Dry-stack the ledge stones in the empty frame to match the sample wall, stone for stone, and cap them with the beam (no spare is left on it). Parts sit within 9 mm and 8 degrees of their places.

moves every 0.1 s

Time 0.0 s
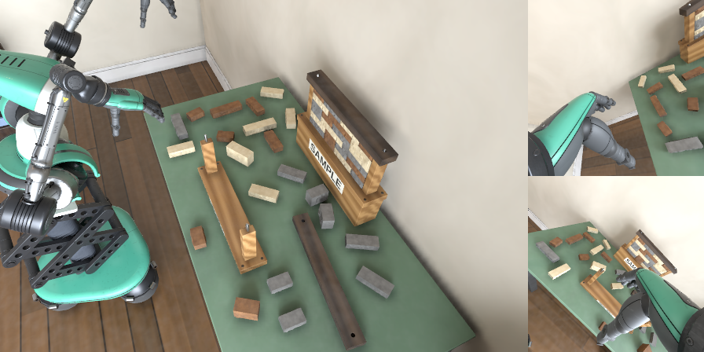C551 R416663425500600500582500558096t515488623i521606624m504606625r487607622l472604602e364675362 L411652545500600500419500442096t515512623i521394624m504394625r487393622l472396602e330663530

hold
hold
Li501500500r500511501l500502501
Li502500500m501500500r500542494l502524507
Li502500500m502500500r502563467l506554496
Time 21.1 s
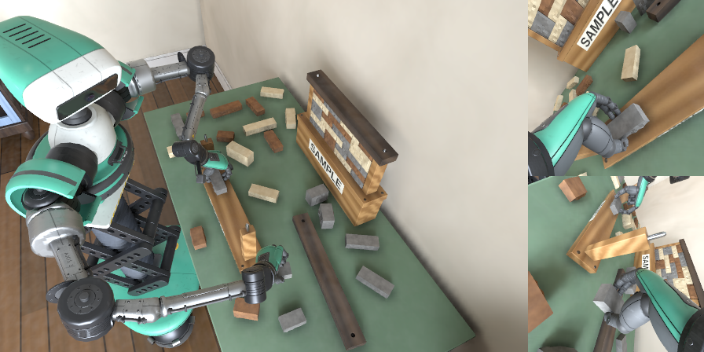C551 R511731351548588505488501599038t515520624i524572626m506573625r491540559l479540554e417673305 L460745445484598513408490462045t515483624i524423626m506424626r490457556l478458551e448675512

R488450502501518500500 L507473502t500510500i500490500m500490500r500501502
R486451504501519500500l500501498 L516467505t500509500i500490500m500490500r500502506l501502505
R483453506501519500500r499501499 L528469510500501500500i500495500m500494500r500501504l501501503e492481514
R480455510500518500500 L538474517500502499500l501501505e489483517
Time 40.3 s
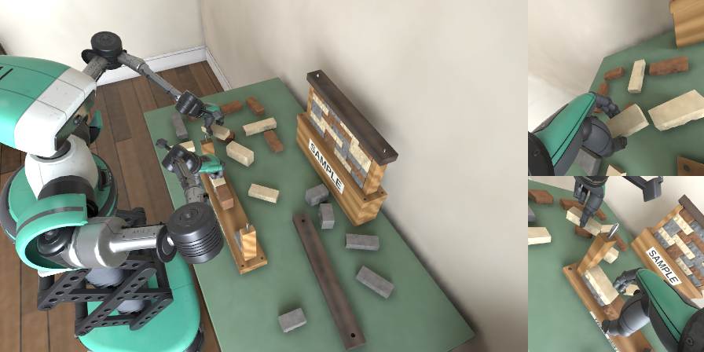C551 R457730431500600499569501572065t514507624i524586626m506586626r490541566l479539560e469655337 L454733496501600501455502411037t514480624i524428625m507427626r490457556l478458551e370665515

Lt505463487 B498490518
hold
hold
hold
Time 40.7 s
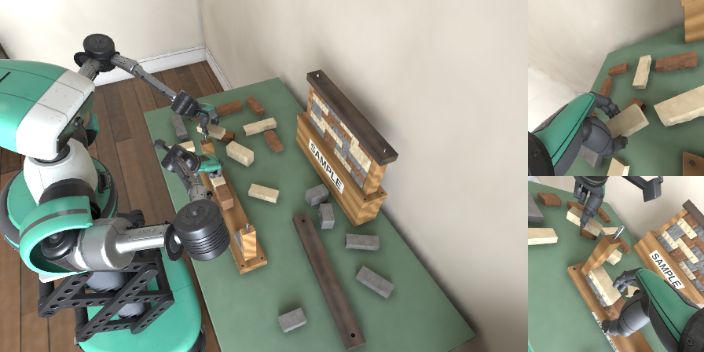C551 R456730431500600498567501575065t514507624i524586626m506586626r490541566l479539560e471655338 L451734497501600501458501409037t515480624i524428625m507427626r490457556l478458551e367665513

hold
hold
R508493491 L505493488
R518486482500501500500 L512489478500501500500
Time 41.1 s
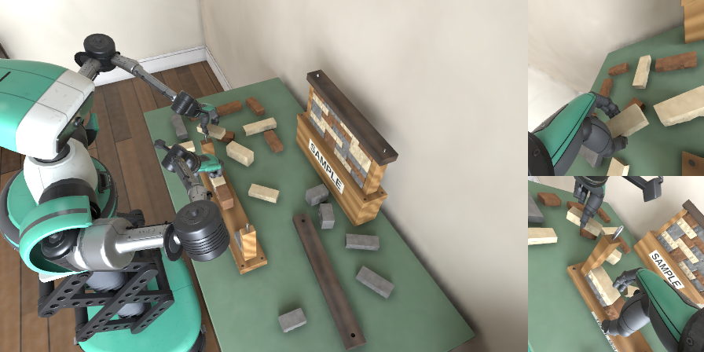C551 R457729430500600498567501575065t514507624i524586626m506586626r490541566l479539560e470654336 L452733495501600501458501409037t515480624i524428625m507427626r490457556l478458551e368664513

R528479474500502500500 L523487467500506500500
R533477469500502500500 L532488461500512500500e535491489
R536476467500502500500e487494455 L536488458500516500500e538490485
R537477467500502500500e485496457 L536488458500516500500e536491484
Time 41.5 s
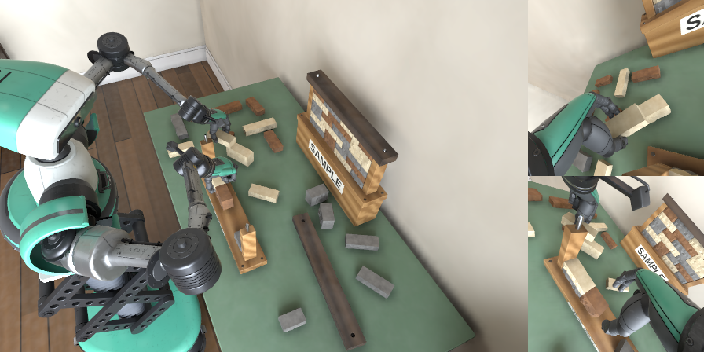C551 R468721420500600498569501573065t514507624i524586626m506586626r490541566l479539560e467652318 L463729482501600501447501415037t515480624i524428625m507427626r490457556l478458551e383661508

R537477467500502500500e484500460 L529488454500516499500e533494483
R536480465500502500500e483504463 L522489451500517499500e528493483
R536481464500502499500 L515489447499517499500
R537483463500503499500 L509492445499516500500
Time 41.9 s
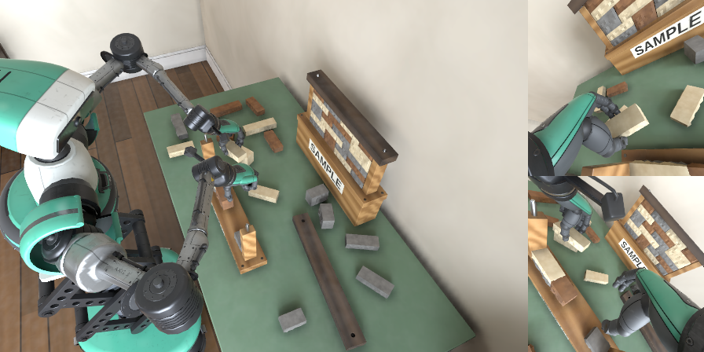C551 R486711403500600499571501571065t514507624i524586626m506586626r490541566l479539560e459653301 L475724458502600500426501433037t515480624i524428625m507427626r490457556l478458551e396658501

R537485463 L505495444500515500500
R537486462500502500500 L504496444500515500500e525496478
R537488461500503500500 L502497444499515500500e523494477
R536490460 L501498444499514499500e523497475
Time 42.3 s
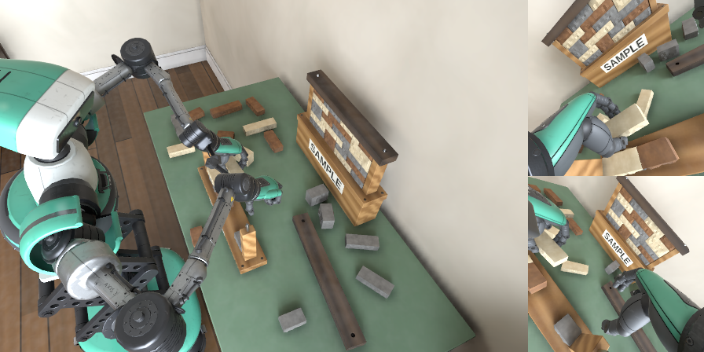C551 R502705386499600500573501568065t514507624i524586626m506586626r490541566l479539560e453658291 L477723434501600500413501451037t515480624i524428625m507427626r490457556l478458551e407657491

R535491460499502499500 L501502444500510499500e526502470
R535492460499502499500 L501507446500506500500e527506466
R536493460500502499500 L500517450e526510463
R534493461500503500500 L500526457e523514463
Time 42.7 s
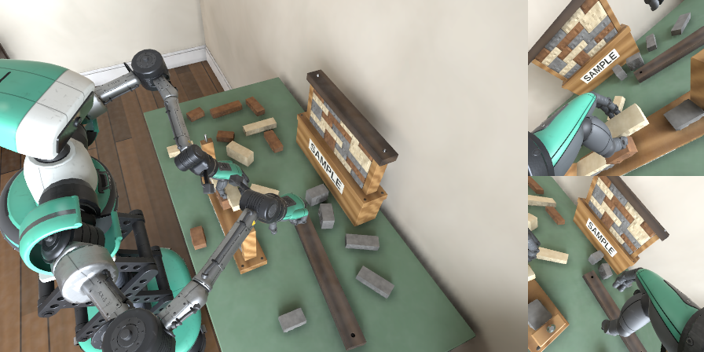C551 R516702371500600499575501566065t514507624i524586626m506586626r490541566l479539560e449661286 L478725413501600500408501461037t515480624i524428625m507427626r490457556l478458551e418659477

R528493468 L500529472e515515475
R520494477 L500526487
R510496489 L499515497
L499504500
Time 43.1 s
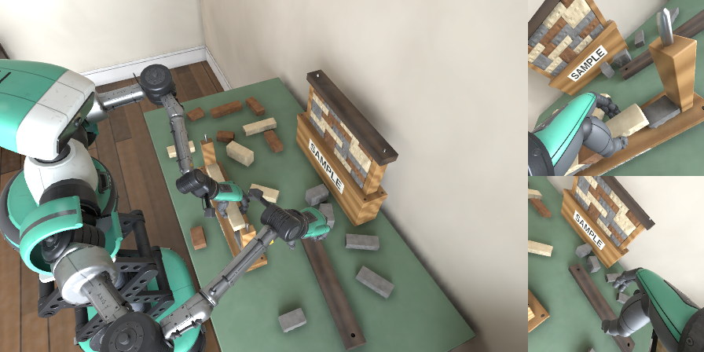C551 R527700359499600500576501565065t514507624i524586626m506586626r490541566l479539560e448661286 L478737403501600500408501461037t515480624i524428625m507428626r490457556l478458551e423665469

hold
R499500500500501499500
R500500500 L500499500
R500500500500500500500
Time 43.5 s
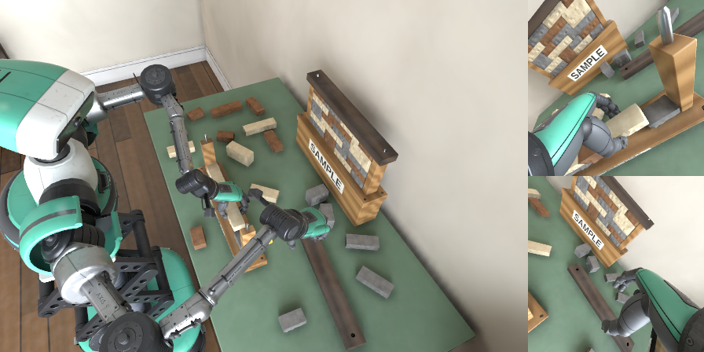C551 R527700359500600500577500564065t514507624i524586626m506586626r490541566l479539560e448661285 L478737403501600500408501461037t515480624i524428625m507428626r490457556l478458551e423665469

hold
hold
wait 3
L500498501
hold
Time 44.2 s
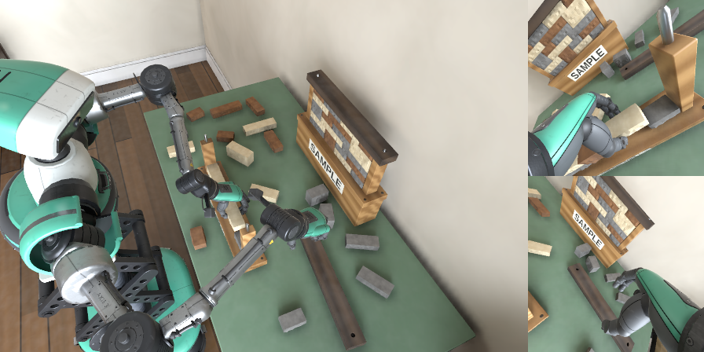C551 R527700359500600500577500564065t514507624i524586626m506586626r490541566l479539560e448661286 L478737403501600500408501461037t515480624i524428625m507428626r490457556l478458551e423665469

Lt505462486
hold
hold
L498503503
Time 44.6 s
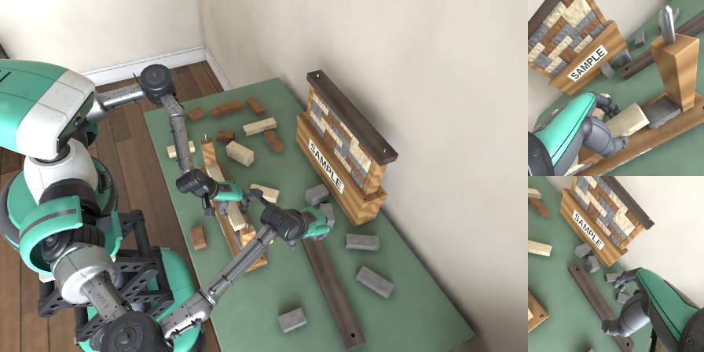C551 R527700359500600500577500564065t514507624i524586626m506586626r490541566l479539560e448661286 L478737403501600500408501461037t517480624i524428625m507428626r490457556l478458551e423665469

L497506506501499500500
L497508505
L498508503
L499510501
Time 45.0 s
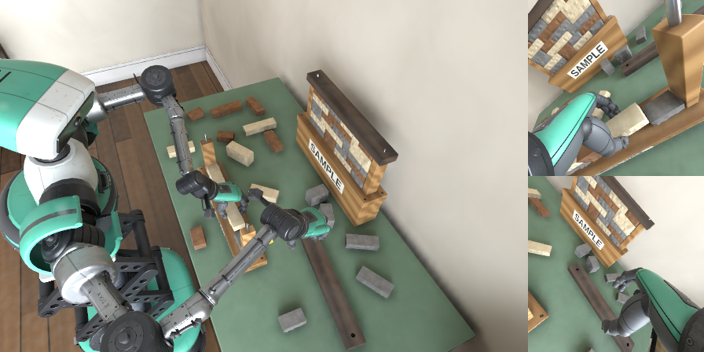C551 R527700359500600500577500564065t514507624i524586626m506586626r490541566l479539560e448661286 L477741405501600501408502460037t517480624i524428625m507428626r490457556l478458551e422666470

L499511500
L499511500
L500509500
L500507500t502462486
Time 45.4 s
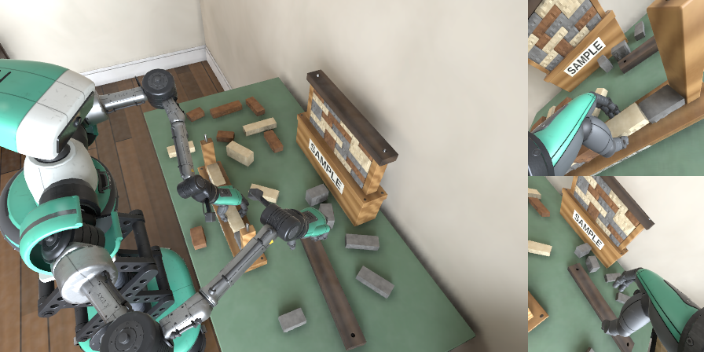C551 R527700359500600500577500564065t514507624i524586626m506586626r490541566l479539560e448661286 L477746405501600501408502460037t517480624i524428625m507428626r490457556l478458551e423669470

L499504500e501499498
L499501500
hold
hold
hold
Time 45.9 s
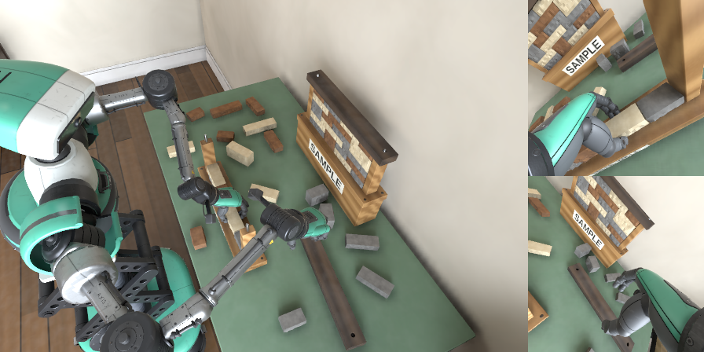C551 R527700359500600500577500564065t514507624i524586626m506586626r490541566l479539560e448661286 L477747405501600501408502460037t516480624i524428625m507428626r490457556l478458551e423669469

R499504496500496500500 L500500500t501480496i499510498m499511497
R498509491500491500500 L500501500t501500500i500501500m500501500
R498514485500486500500 Lt500501500i500499500m500499500
R498516481500483500500 L500497500t500501500i500498500m500498500
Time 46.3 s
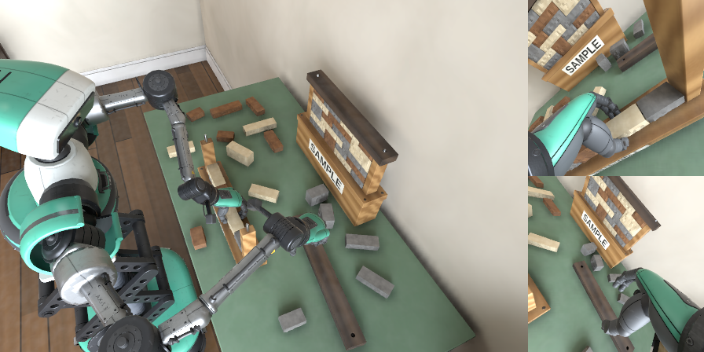C551 R526703355500600500568500573065t514507624i524586626m506586626r490541566l479539560e447663284 L477748405501600501408502460041t516483625i524427626m507427626r490457556l478458551e423669469

R498518480500482500500 L499489500i500498500m500498500
R499517480500482500500 L500480502t500501500i500497500m500497500
R499518479500482500500 L503473510t500506500i500492500m500493500r500500503l500501501
R499518479500482500500 L507470521t499511500i500488500m500488500r500501504l501503503
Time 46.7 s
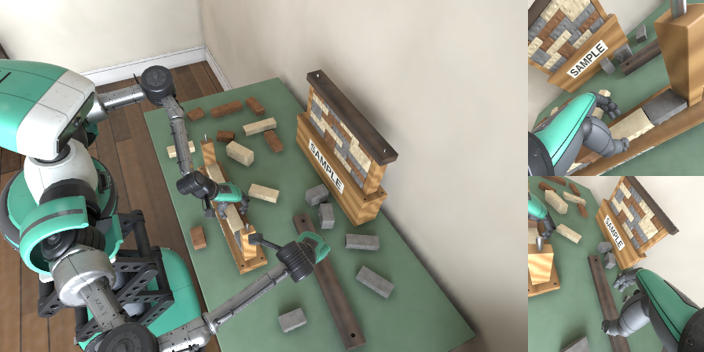C551 R526711346500600500546500589065t514507624i524586626m506586626r490541566l479539560e445666282 L477740407502600501408502460048t516485625i524422626m507422626r490458557l478459552e422666472

R499518479499482500500 L511474535t499508500i500491500m499491500r500503504l500502505e485484525
R498518480499481500500 L515481546500500501500m499495499r500502505l500501503e481486529
R497519480500481500500 L517486551r500501505l500500502e479491530
R497520480500482500500e506500505 L517489553r500500504l501500502e478495529
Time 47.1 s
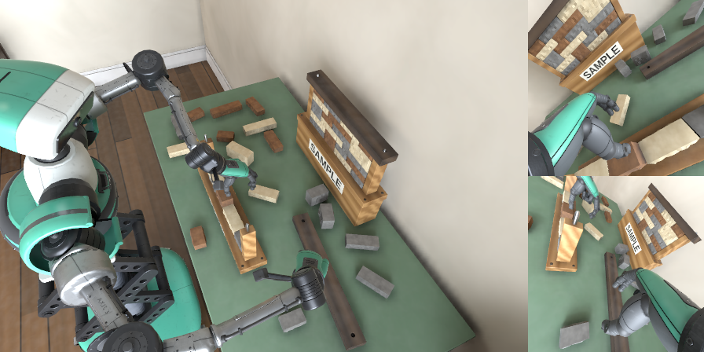C551 R525719338500600500520500598065t514507624i524586626m506586626r490541566l479539560e446668283 L483731425501600501408501460064t515493625i524413626m506413625r490460563l478461556e414660483

R496520480500482500500 L518490553e479497525
R496518481500482500500 L518490552r500500502l500500502e480498522
R494521481499482501500 L518491552r500500501l500500502e481498519
R494522483499481500500 L519492552500499499500
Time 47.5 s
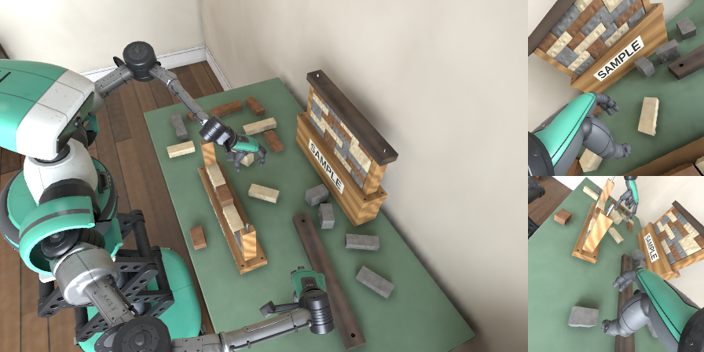C551 R523728329500600500493500600065t514507624i524586626m506586626r490541566l479539560e449668286 L491727447500600501408501460065t515493625i524413626m506413625r490460566l478461558e405660493

R495522487500481500500 L520493552
R495524489500483500500 L520498552
R497521494499486500500 L520500552
R499516497499489500500 L520503552e496505504
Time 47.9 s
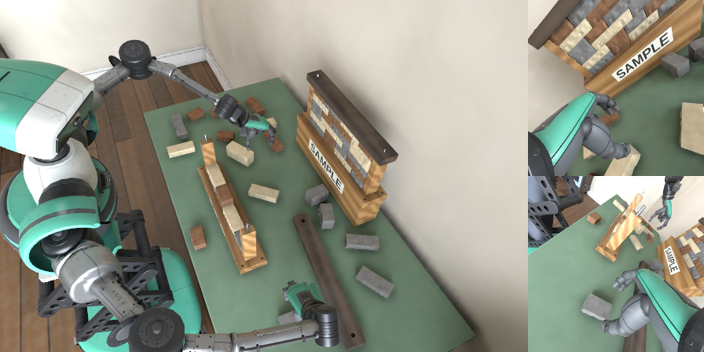C551 R521738324500600500469500595065t514507624i524586626m506586626r490541566l479539560e454671290 L500726470501600500409501459065t515493625i524413626m506413625r490460566l479461559e401662498

R500508499 L520506552e501507501
L520510551500499500500e504511498
R500500500500500500500 L519516548e508515495
R500499500 L518521543500500499500e509518493
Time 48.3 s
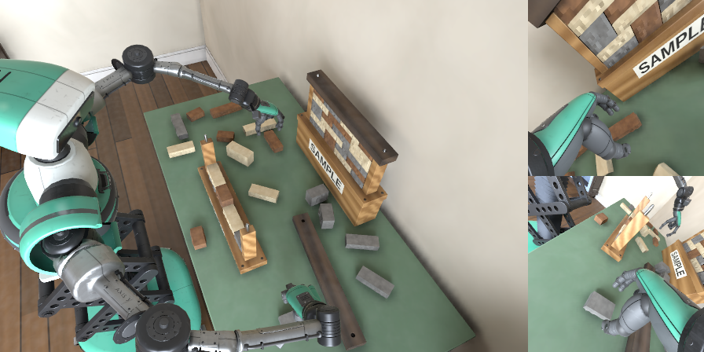C551 R521740324500600500464500593065t514507624i524586626m506586626r490541566l479539560e455671292 L508730492500600500409500459065t515493625i524413626m506413625r490460566l479461559e403666497

L512526530e509518493
L507524517
L503515506
hold
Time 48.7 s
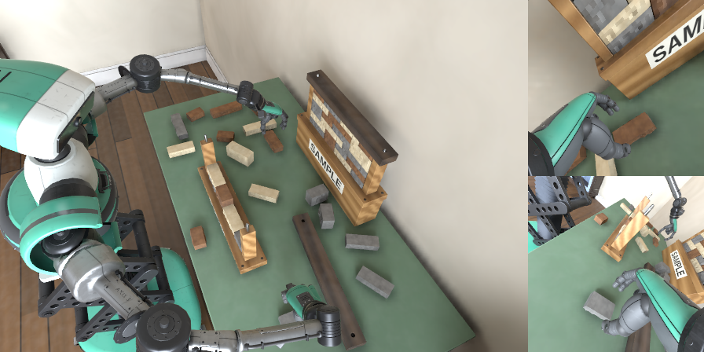C551 R521740324500600500464500593065t514507624i524586626m506586626r490541566l479539560e455672292 L512739501500600500409500459065t515493625i524413626m506413625r490460566l479461559e406672494

hold
hold
R500508500t501503500i500498500m500497500 L500500500
R500518500500501500500t501505500i500496500m500495500
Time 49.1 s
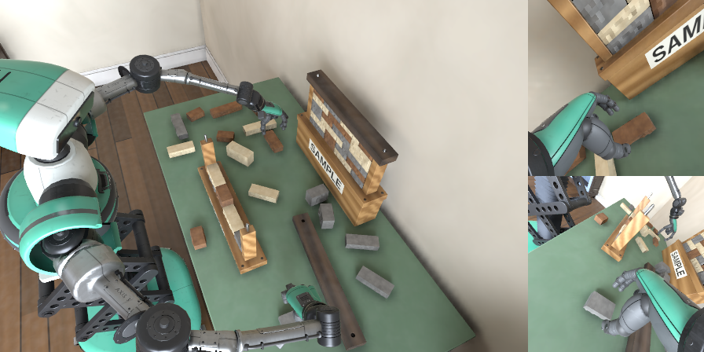C551 R521741324500600500464500593064t515507624i524586626m506586626r490541566l479539560e455672292 L512739501501600500409501459065t515493625i524413626m506413625r490460566l479461559e406672494

R499524500t500505500i500496500m500495500
R499525500t500505500i500496500m500495500
R499521499t500504500i500495500m500495500
R499516499t500504500i500495500m500494500
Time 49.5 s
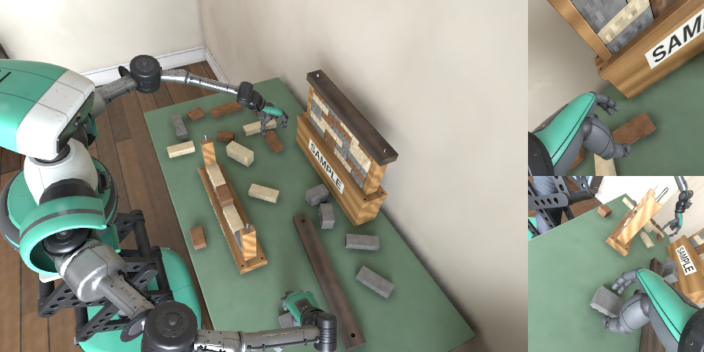C551 R521751324500600500465500594051t515513624i524580626m506579626r490541566l479539560e457676294 L512739501501600500409501459065t515493625i524413626m506413625r490460566l479461559e406673494

R500509500t500504500i500495500m500494500e501500503
R500504501t500504500i500495500m500499500
Rt500504500i500495500
Rt500504500i500494500
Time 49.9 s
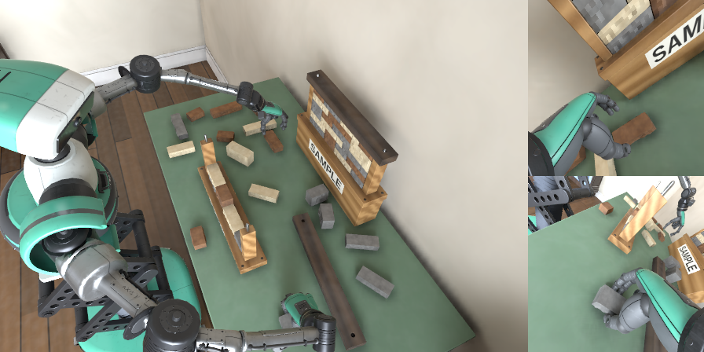C551 R521754324500600500465500594043t515517624i524575626m506576626r490541566l479539560e457676295 L512739501501600500409501459065t515493625i524413626m506413625r490460566l479461559e406672494

Rt500506499i500496499m500495499
Rt502521496i499490498m500488497r500500498l500500498
R500497500500501500500t503534489i498483495m500483494r500500497
R500487501500504500500t504537488i498481495m500483494l501500497
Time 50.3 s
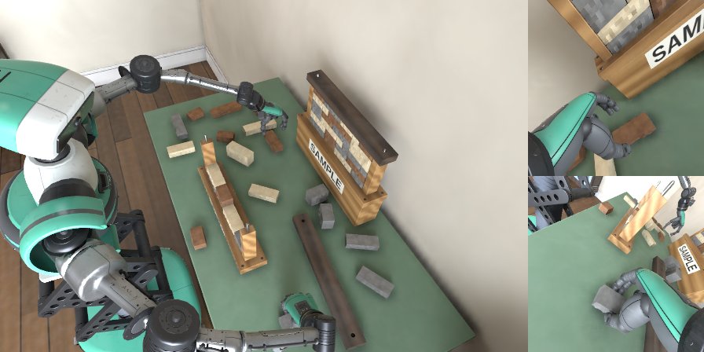C551 R521754324500600500465500594038t515520624i524573625m506573625r490541564l479539558e457676295 L512740501501600500409501459065t515493625i524413626m506413625r490460566l479461559e406673494

R501474504500509499500t504538487i498479494m499481493r500500497
R502461511500514499500r500500497l501501497
R503453519500517500500
R503453529500518500500r500500497l500500498
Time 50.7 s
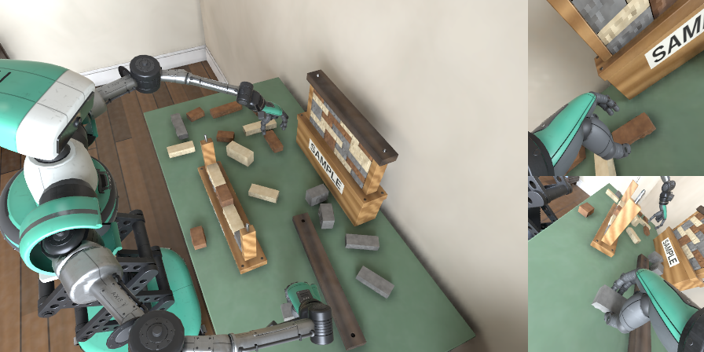C551 R522739329500600499483501599038t515520624i524573625m506573625r490541561l479540555e452671288 L512739501501600500409501459065t515493625i524413626m506413625r490460566l479461559e406672494

R503458536500518500500l500500498e491487492
R501464542501519500500
R499468545501519500500r500501498l500501498
R494473547501519500500
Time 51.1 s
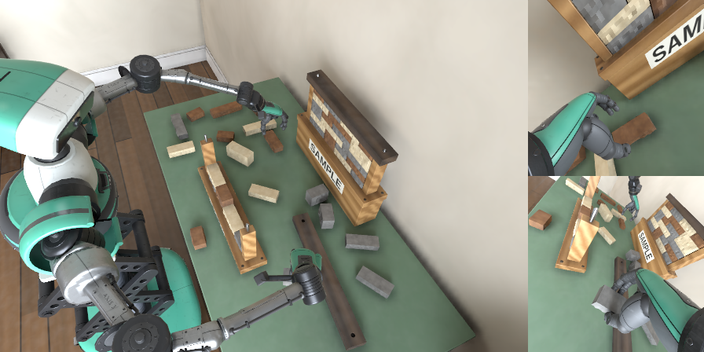C551 R523724346500600499511501599038t515520624i524572625m506573625r490541558l479540553e449667286 L512740501501600500409501459065t515493625i524413626m506413625r490460566l479461559e406672494

R490476549501519500500
R486481550501519500500r499501499l500501499
R482485550500518500500e504489505 Le501500500
R477490548501519500500e504487507
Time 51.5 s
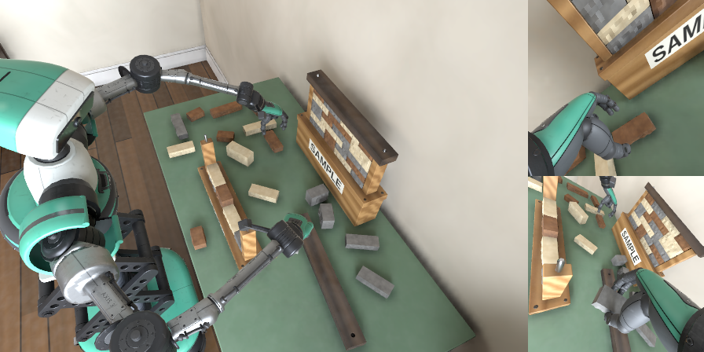C551 R518716364500600499534501594038t515520624i524572625m506573625r490542557l478541551e450664287 L512739501501600500409501459065t515493625i524413626m506413625r490460566l479461559e406672494

R473494547501519500500t504538486r500501499
R469499545501519501500
R466502543501519501500
R463506540501519501500
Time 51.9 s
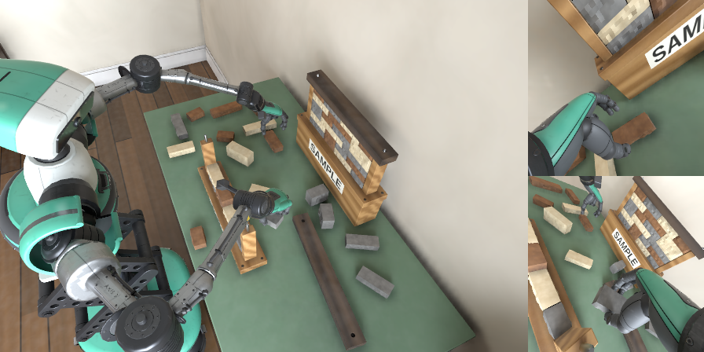C551 R505715387500600499562501579038t515520624i524573625m506573625r490543556l478541551e454659292 L512739501501600500409501459065t515493625i524413626m506413625r490460566l479461559e406672494

R461510536500519500500e515488522
R459514532500519500500e517488528
R459518528501519501500e518490533
R461526522501519501500e519496535
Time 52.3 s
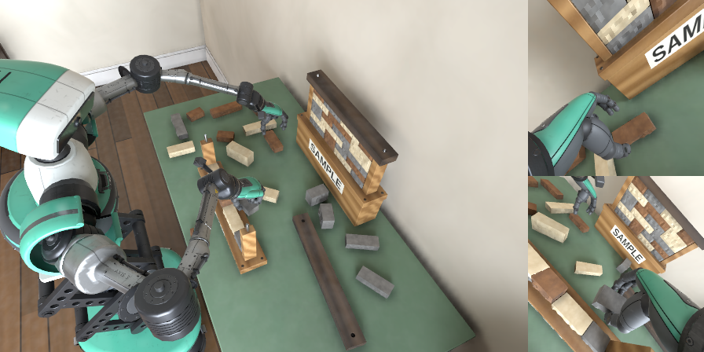C551 R487721401500600499581501559038t515520624i524573625m506573625r490543556l478541551e461654303 L512740501501600500409501459065t515493625i524413626m506413625r490460566l479461559e406672494

R466532516500518500500e520503537
R478532510500514500500e516507531
R489526505501510501500e510509521
R496516501e504507511
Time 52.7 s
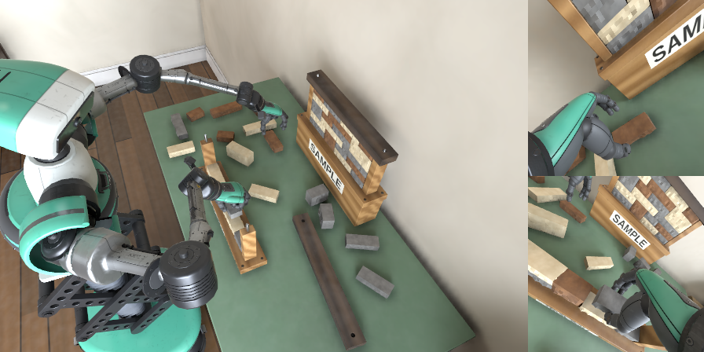C551 R477734406500600500592500540038t515520624i524573625m506573625r490543556l478541551e467657316 L512740501501600500409501459065t515493625i524413626m506413625r490460566l479461559e406673494

R499504500500502500500 Le500498499
hold
hold
R501502502501500500500e500498503 L501506500t500498500i500502500m500503500
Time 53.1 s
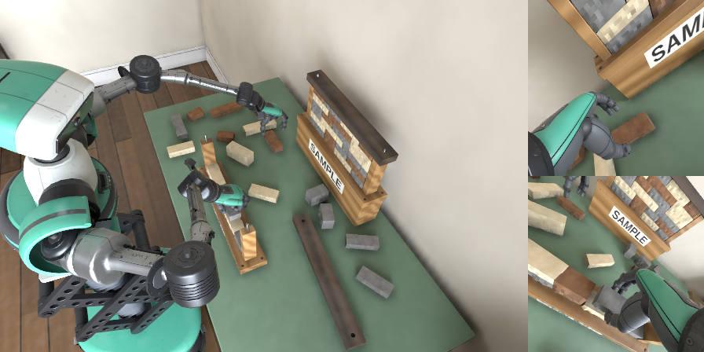C551 R477736406500600500592500539038t515520624i524573625m506573625r490543556l478541551e468658317 L512739501501600500409501459065t515493625i524413626m506413625r490460566l479461559e406672494

R499510503501500501500 L499518499t500496500i500504500m500505500
R497511504501500501500 L498525498501499500500m500505500
R497509504501500500500 L499525499t500497500i500504500m500505500
R498506503501500500500 L500522499t500496500i500505500m500505500
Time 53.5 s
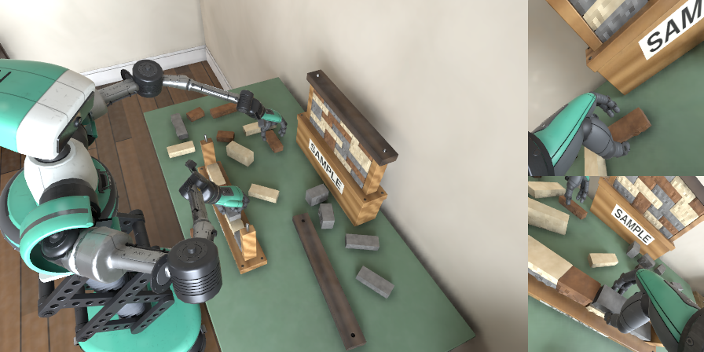C551 R476740407499600501592500539038t515520624i524573625m506573625r490543556l478541551e469659319 L512749500501600501409501458056t515490625i524418626m506419625r490460566l479461559e407677493

R499504502 L500516500m500505500
L500509500t500496500i500505500m500505500
L499503500t500496500i500505500m500505500
L499500500t500496500i500506500m500505500
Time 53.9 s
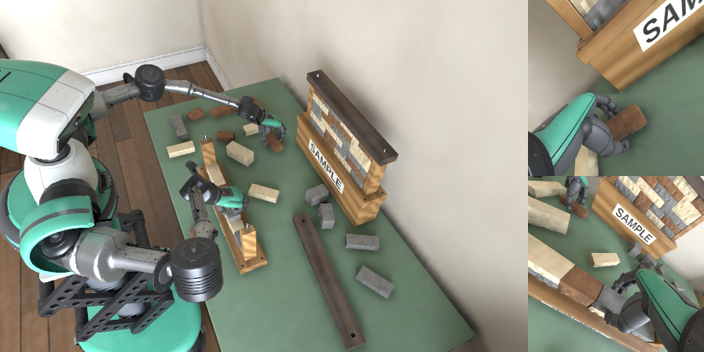C551 R476741408499600501592500538038t515520624i524573625m506573625r490543556l478541551e469660320 L512754500501600501409501458046t515485625i524424626m506424625r490460566l479461559e408679492

Lt500496500i500506500m500499500
Lt500495500i500506500m500498500
Lt500493499i500504499m500504499
R500500500t503529491i498484496m500486496 Lt502478495i499510497m500512497r500499498l500500498
